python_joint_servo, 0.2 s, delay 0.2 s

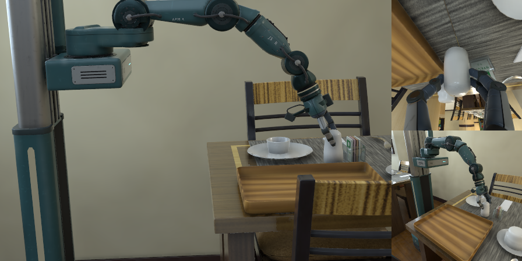R joints 20 -14 82 52 -11 20 -72, 711 -120 83, 42 -11 -90, 26 97 0, 37, tips 0 -26 122, 10 26 123, -10 25 123. Torso joints 767. Camera 350 -1763 495, 0 98 -22, 100 -1 -4
arm.servo_j([0.354, -0.244, 1.431, 0.916, -0.194, 0.348, -1.250])
arm.gripper.move(0.037)
arm.move_thumb(0.000, -0.026, 0.122)
arm.move_index(0.010, 0.026, 0.123)
arm.move_middle(-0.010, 0.025, 0.123)
torso.move(0.767)

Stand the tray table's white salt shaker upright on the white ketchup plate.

arm.servo_j([0.406, -0.439, 1.136, 1.418, -0.812, 0.232, -0.415])
arm.gripper.move(0.022)
arm.move_thumb(0.000, -0.011, 0.117)
arm.move_index(0.010, 0.013, 0.120)
arm.move_middle(-0.010, 0.013, 0.120)
torso.move(0.765)
